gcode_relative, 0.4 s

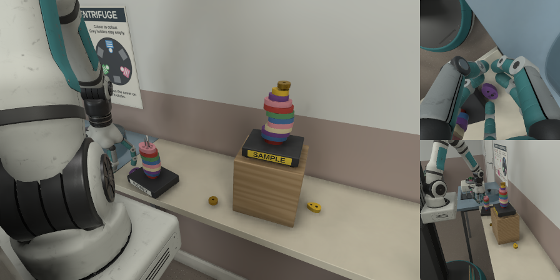R 343 281 55, -7 5 -100, 100 0 -7, 55, tips 0 -16 147, 16 -5 147, 10 13 147, -43 60 147, -16 -5 147. Camera -78 -296 523, 76 40 -51, 45 -89 -3

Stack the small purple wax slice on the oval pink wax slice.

G91 G1 X-0.2 Y0.3 Z-21.3 A0.0 B0.0 C0.0 S54.2
